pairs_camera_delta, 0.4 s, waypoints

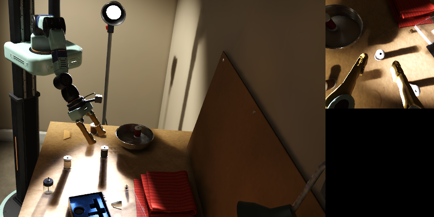R -239 97 1352, 48 85 22, -34 41 -85, 56. Camera 1741, 14 -87 -48

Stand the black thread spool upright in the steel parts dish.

position x=+28 y=+52 z=+14 rotation rx=+0.0 ry=-0.1 rz=+0.1
